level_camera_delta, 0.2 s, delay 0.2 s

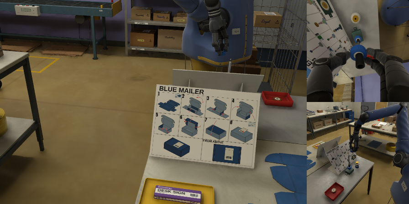R 371 468 1504, 28 95 -11, 50 -5 86, 40, tips 0 -32 176, 15 32 178, -15 30 178. Base. Camera 1529, 1 47 88, 100 -2 0

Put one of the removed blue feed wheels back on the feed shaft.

R552511480500500499485t500510497i500490498m500494499 B500500500
